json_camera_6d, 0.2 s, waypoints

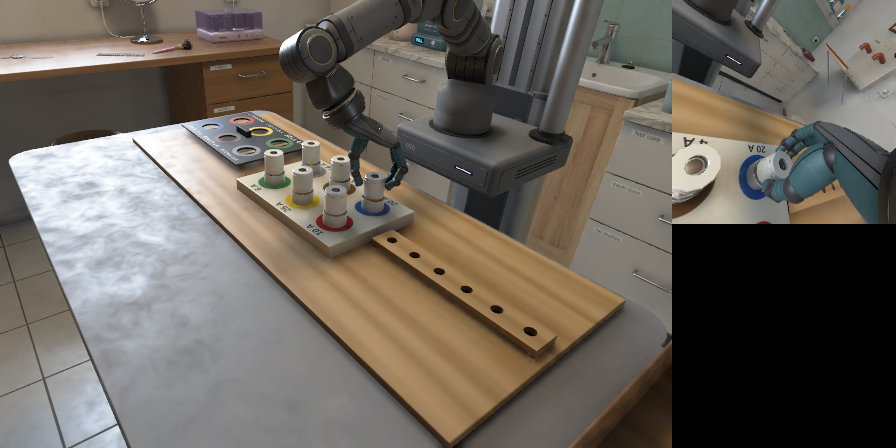R 60 -69 748, -4 86 51, 100 5 0, 34, tips 13 16 104, 20 62 105, 5 63 105. Base. Camera 408, 4 -86 -52
{"arm": {"position": [0.060, -0.069, 0.748], "rotation": [0.031, -0.512, 0.859, 0.999, 0.052, -0.005], "gripper": 0.034, "thumb": [0.013, 0.016, 0.104], "index": [0.020, 0.062, 0.105], "middle": [0.005, 0.063, 0.105]}, "base": [0.000, 0.000, 0.000]}

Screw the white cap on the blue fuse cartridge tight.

{"arm": {"position": [0.061, -0.069, 0.748], "rotation": [-0.018, -0.516, 0.857, 0.999, 0.024, 0.035], "gripper": 0.015, "thumb": [0.013, 0.023, 0.103], "index": [0.019, 0.058, 0.105], "middle": [0.005, 0.058, 0.105]}, "base": [0.000, 0.000, 0.000]}
